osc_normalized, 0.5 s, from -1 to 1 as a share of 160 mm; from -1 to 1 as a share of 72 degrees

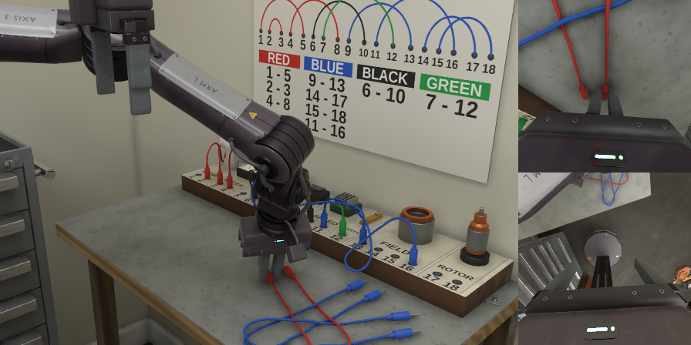R 303 -54 379, 0 0 -100, 0 -100 0, 110. L 571 50 15, 11 33 -94, -95 32 0, 11. Base. Camera 106 -675 512, 49 80 -34, 85 -52 0

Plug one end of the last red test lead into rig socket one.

[0.002, -0.002, 0.000, 0.000, 0.000, 0.000, -1.00, -0.028, 0.181, 0.231, 0.001, -0.090, 0.124, 1.00, 0.000, 0.000, 0.000]
